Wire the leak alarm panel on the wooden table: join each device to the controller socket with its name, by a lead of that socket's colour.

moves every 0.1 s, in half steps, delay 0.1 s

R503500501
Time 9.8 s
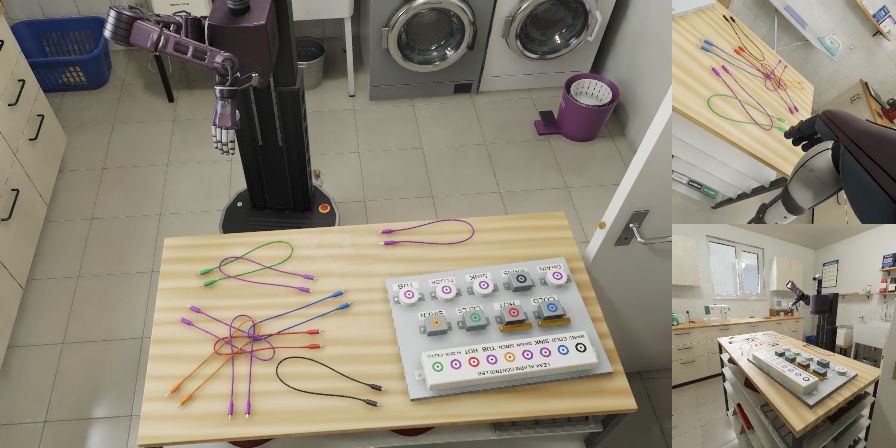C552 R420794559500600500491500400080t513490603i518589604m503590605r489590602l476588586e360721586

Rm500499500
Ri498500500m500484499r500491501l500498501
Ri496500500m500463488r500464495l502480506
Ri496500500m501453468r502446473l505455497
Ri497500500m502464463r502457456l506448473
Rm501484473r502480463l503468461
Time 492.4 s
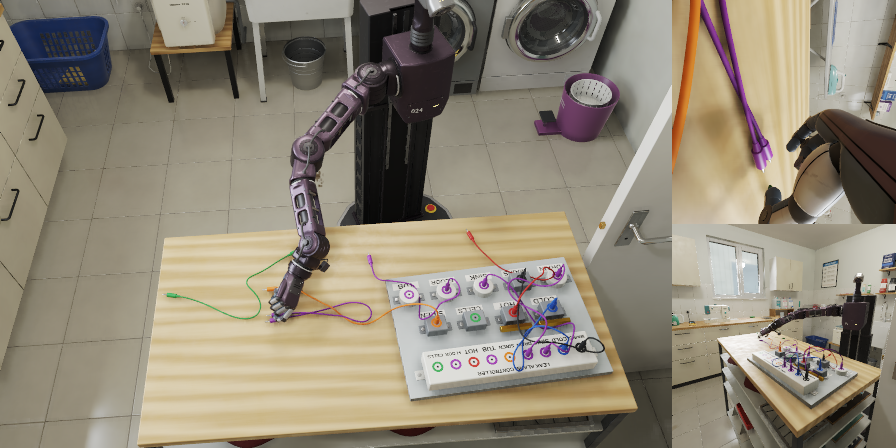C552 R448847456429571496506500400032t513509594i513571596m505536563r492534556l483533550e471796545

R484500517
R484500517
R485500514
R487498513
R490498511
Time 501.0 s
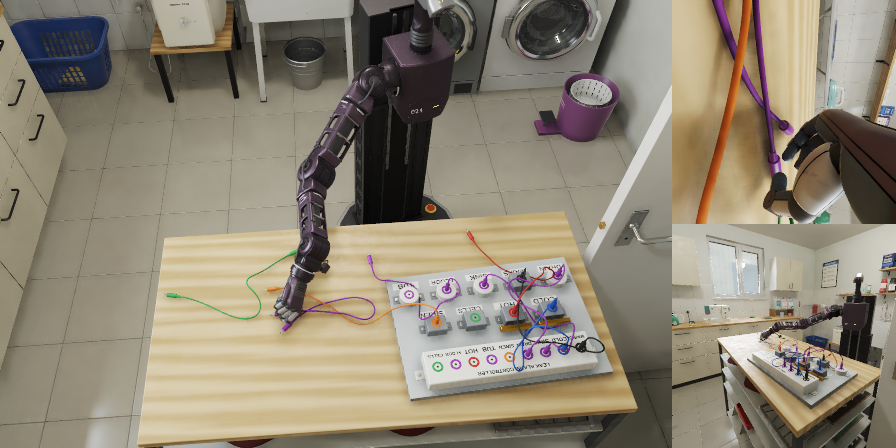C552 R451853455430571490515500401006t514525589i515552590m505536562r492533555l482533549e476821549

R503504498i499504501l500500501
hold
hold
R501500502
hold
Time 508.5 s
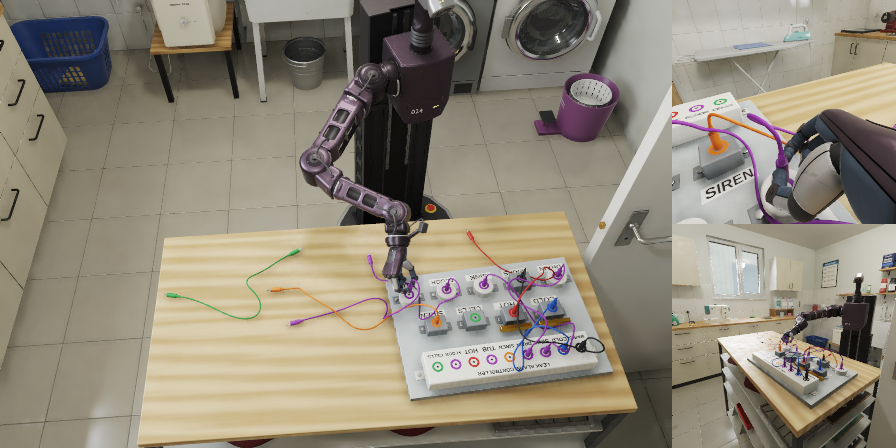C552 R537837462550572452433497425002t515529590i516549592m505538553r492536547l482535543e477806543

R502502503
R502504503497500499500
R502506503
R499504503
R499506503
R501506502
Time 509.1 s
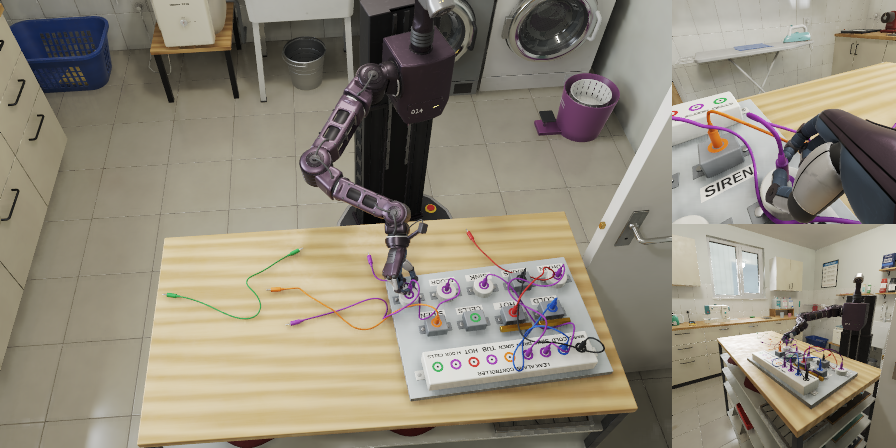C552 R537839462551571452433497426002t515529590i516549592m505538553r492536547l482535543e477806543

hold
hold
R501502502
hold
Rt501509496i501491496
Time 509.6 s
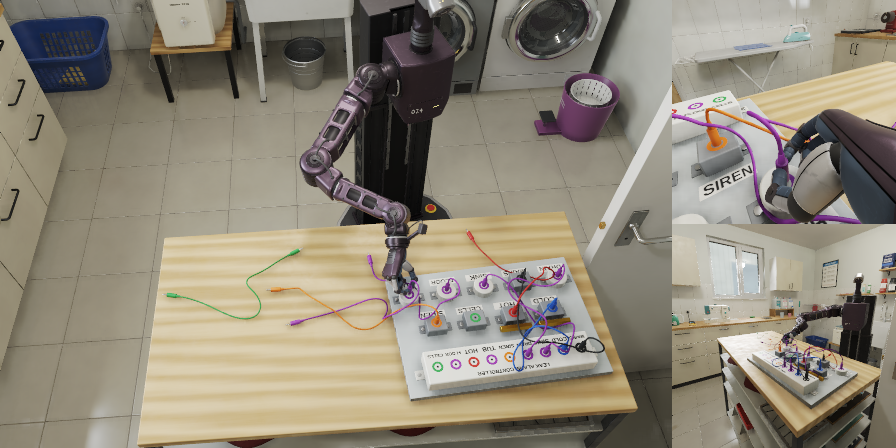C552 R537839462551571452433497425002t515529590i516549592m505538553r492536547l482535543e477807543

Rt501511494i501489494
R503504501t501513494i502488493
R503506501t501514492i503486491
R504508502t501513493i503488492
R504508502t501514492i503486491
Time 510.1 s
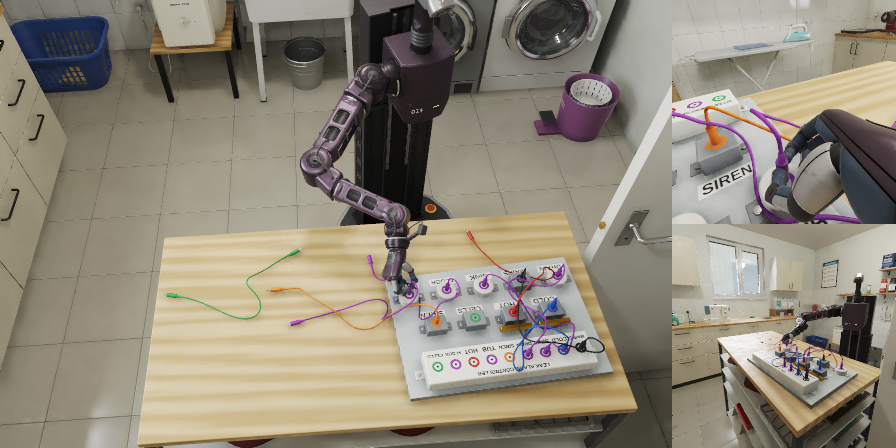C552 R537840462551571452433497426002t516529590i515549592m505538553r492536547l482535543e477807543

R503508501t501516491i503485490
R503508501i503484490
Ri503484490
hold
hold
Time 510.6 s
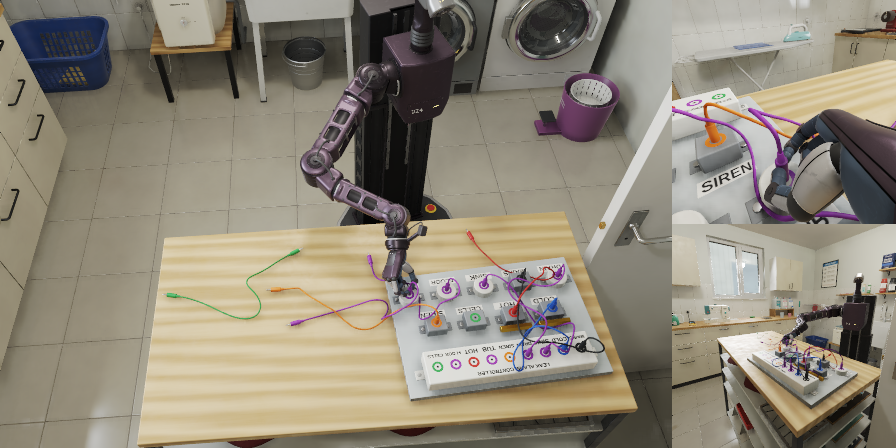C552 R537841462551571452433497426002t516529590i516549592m505538553r492536547l482535543e478808543

hold
hold
hold
R503500501t501515492i503485491
R503498501t500507497i501493497
Rt500499500i501500500
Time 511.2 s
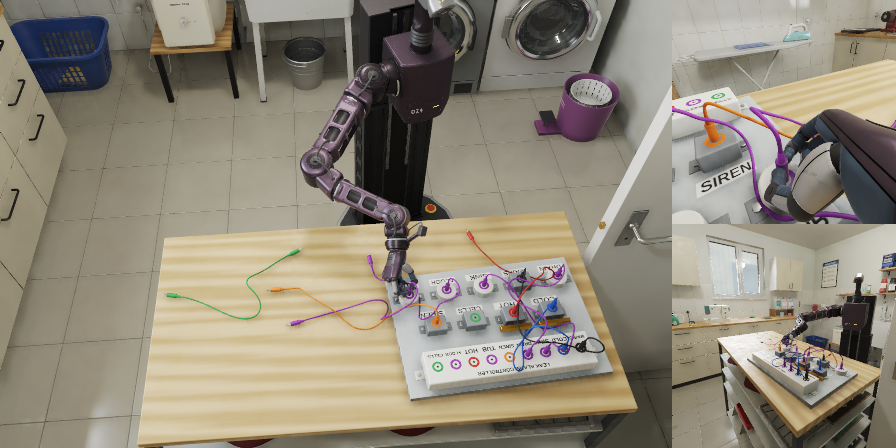C552 R537841462551571452433497426002t516529590i515549592m505538553r492536547l482535543e478808543

R504496502t500497500i500503500
R501490502t500495500i500505500
R501482502
R498478501t500499500i500503500m500500501r500499501l500499501
R498478501t499500500i499501500m500499504r500500503l500500502
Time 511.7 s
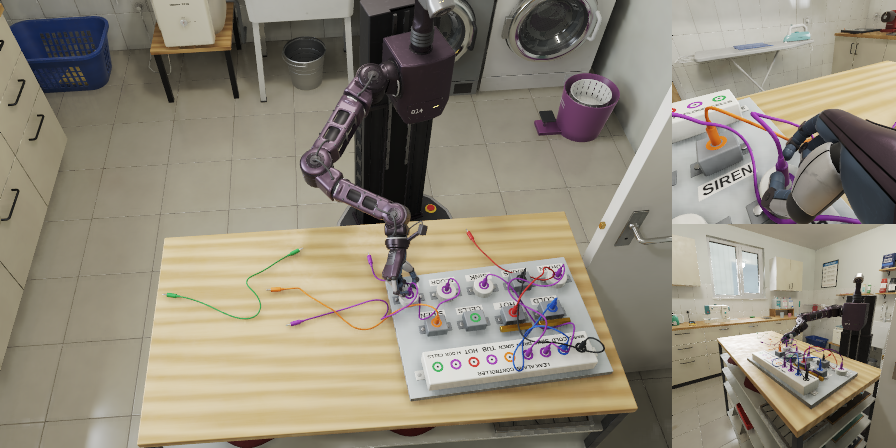C552 R537839462551571452433497426009t516524590i516553592m505538553r492536547l482535543e477807543

R498486501m500500505r500499503l500499503
Rm500500505r500499506l501497503
R501498502t499500500m500500505l501498504
Rm500499504r500499504
Rm500499503r500500502l500500502
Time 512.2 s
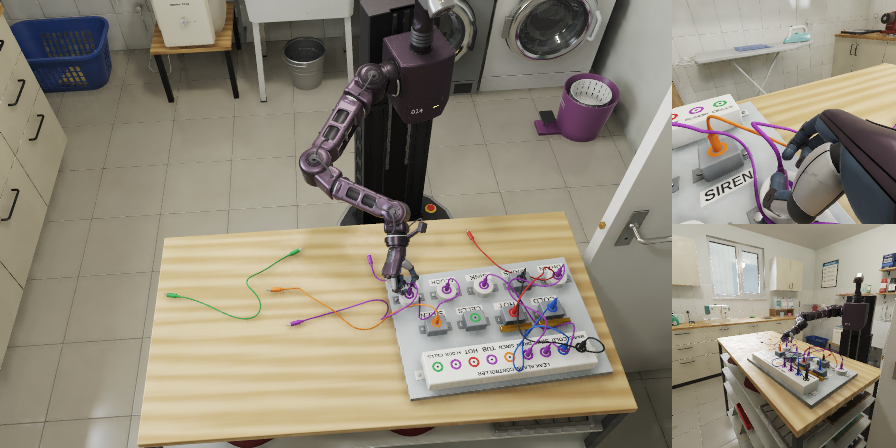C552 R537837462551571452433497425008t515524590i515554592m505537560r492534554l482533548e477806543

Rt500505500i501495500l500500502
R503500501m500500501r500500501
Ri501495500
R503500501i500495500
R501500502t500496500i500495500e499492498
Ri501495499
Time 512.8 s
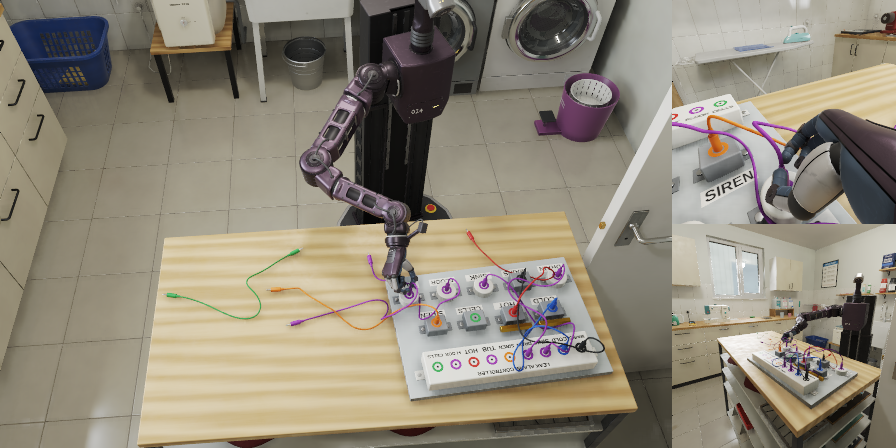C552 R537837462551571452433497426001t515529590i516548592m505537562r492534555l482533550e477806543

Rt500502499i501497498
Rt501512495i502492494m500500498r500500498l500500498
Rt502518491i503487490m500500497l501500498
Rt502519490i503485489r500500497
Rt503519489m500500497l501500498
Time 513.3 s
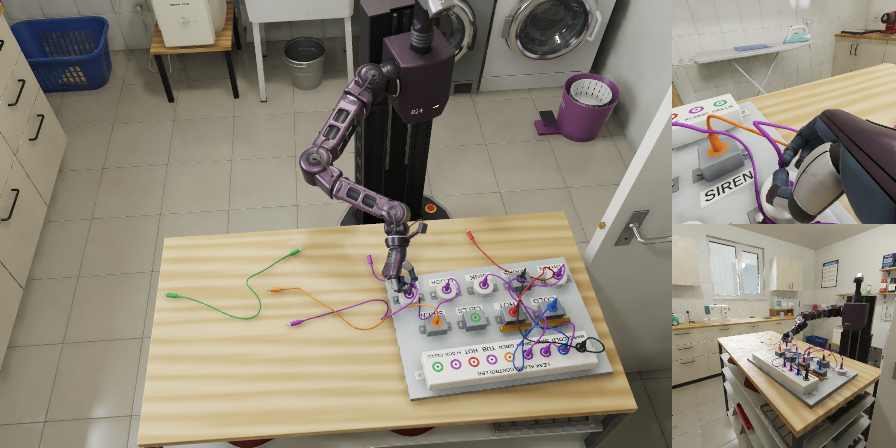C552 R537837462551571452433497426000t515528590i516544591m505537561r492534554l482533549e477805542

R501500502i504484488r500500498
R501506502501500502500t503519488i504483487m500500497r500500498l500500498
R501512502r500500498l500500498
R501518502
R503522501i504483488m500500498r500500498l500500498
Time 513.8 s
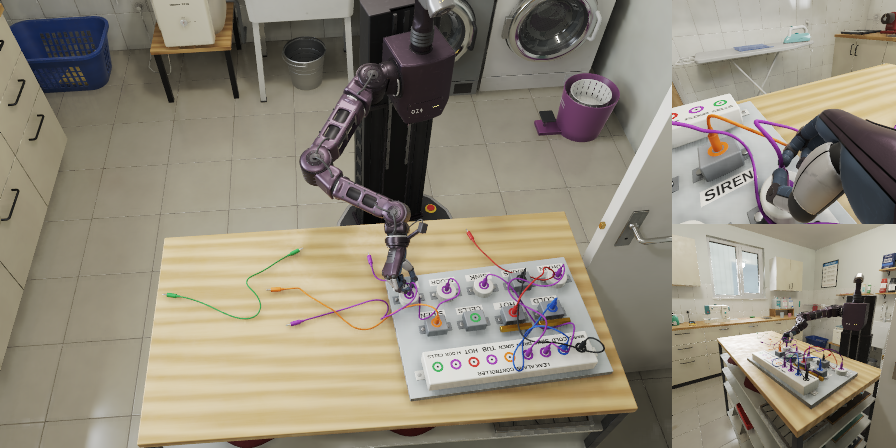C552 R537838462550572452433497425000t515529591i516544591m506537556r492534551l483533546e477805542

R503524501
R504526502
Rm500500498r500501498l500501499
hold
hold
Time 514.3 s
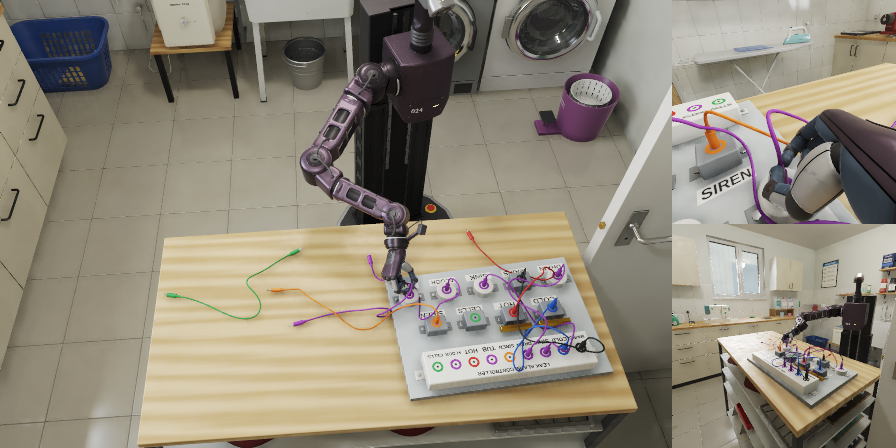C552 R536839462550571451433496426000t518529590i516544590m506537554r492534549l482533544e477806543

hold
Rm500501499r499501499l500501499
hold
Ri503484490l500501500
R504508502t498514492i502489493m500500502r500500501l500500501
R504494502t497503497i500501499m500499505r500499505l501499504
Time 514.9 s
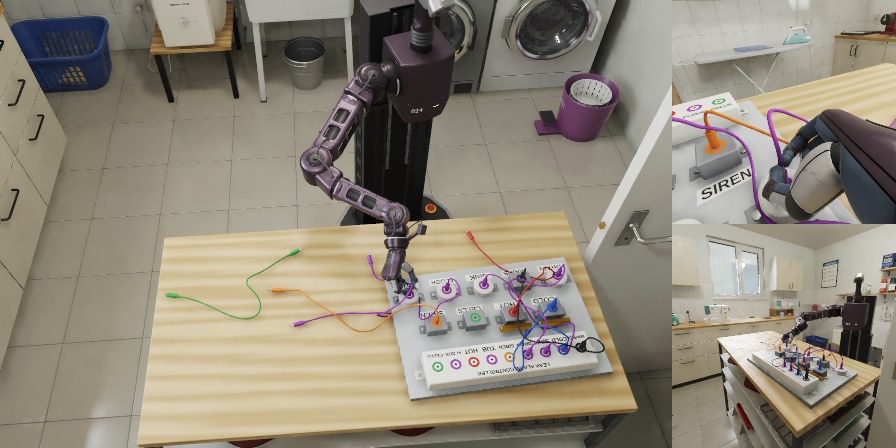C552 R536839462550571451433496426000t519529590i516544590m506538552r491536547l482535543e477806543

R506490501t496494501i498511501m500498507l500499504
Rt496492501i498513501m500500506r500499506l500499505
R497492507t497491502i498512502m500500505
R491494512t499496500i499505501r500499503l501499502
R481492519t500500499i500501500l501500501
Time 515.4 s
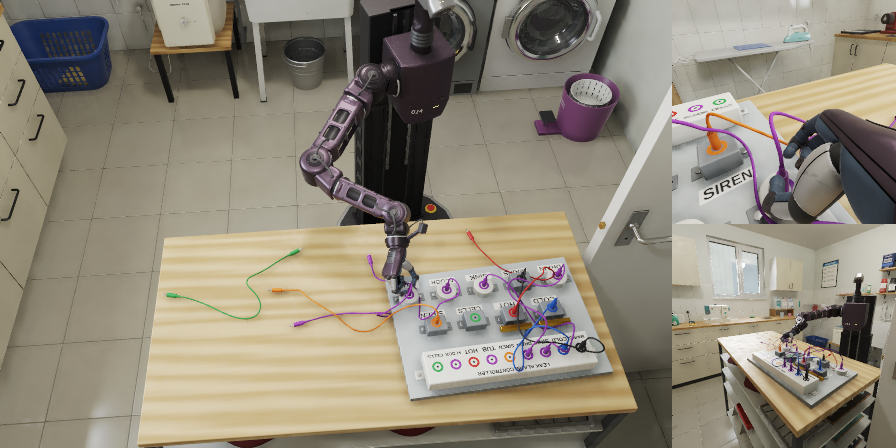C552 R536838462550572452433497425013t514521591i514557592m506537561r491534554l482533549e477806543

R474488526r500500501
R469480530l500500501
R469472533
R473458528
R479444523
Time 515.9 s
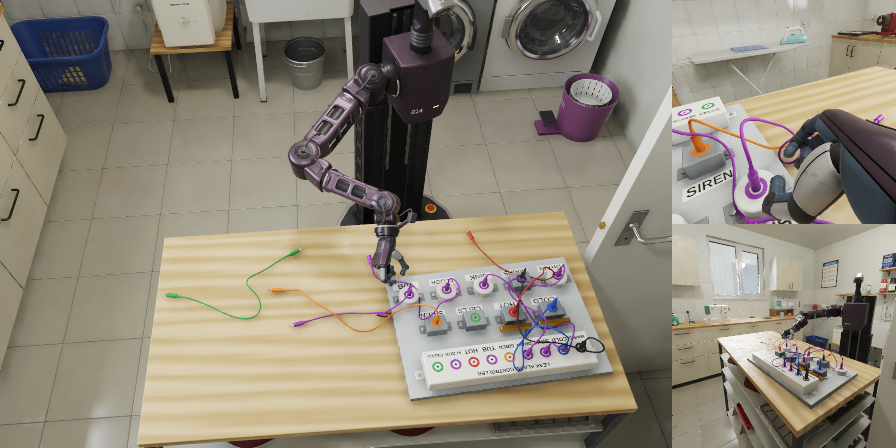C552 R529833468550572452433497426012t514522590i514557592m506537562r492534556l482533550e470803547

R487430513e482466509
R494420509e491462501
R500418504
R501422502
R503438501
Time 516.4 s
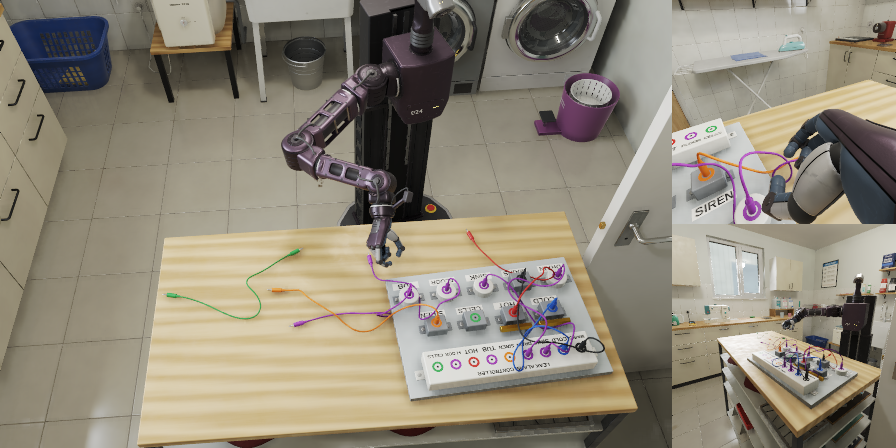C552 R527816471550572452433497425012t514522590i514557592m506537562r492534556l482533550e466796549

R501456502
R501478502
hold
hold
hold
R492500502
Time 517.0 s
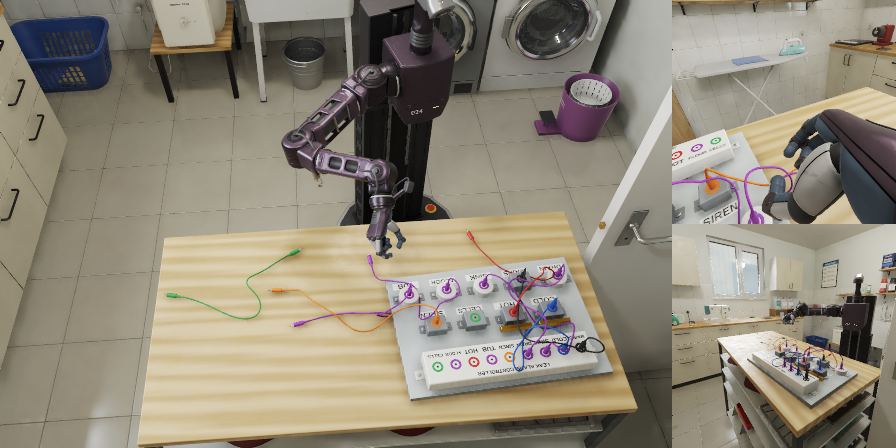C552 R527808471550572452433497425012t514522590i514557592m506537562r492534556l482533550e467793548

R479500504501498502500
R461502501502496508500
R444502501507496515500
R433504501509492523500
R423504500511490529500
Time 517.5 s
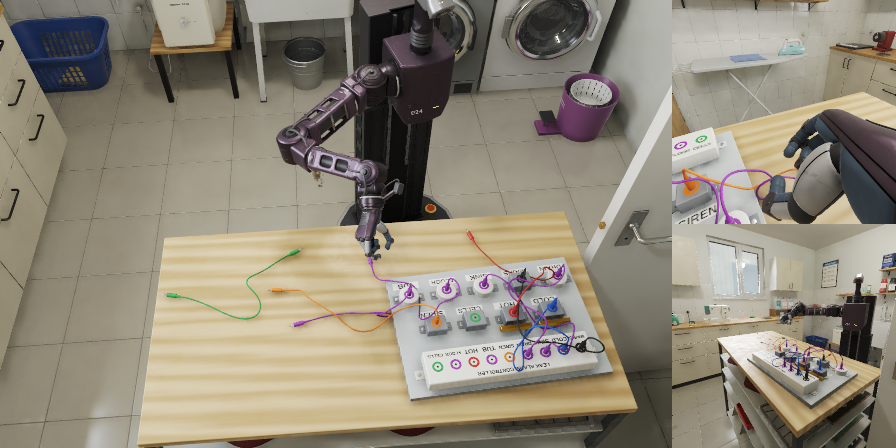C552 R518809471546577456436495424012t514522590i514557591m506537562r492534556l482533550e463792551

R420506500514488534500
R420508500515488536500e479484520
R423508500515488536500
R423508500515488536500
R425508499515488536500
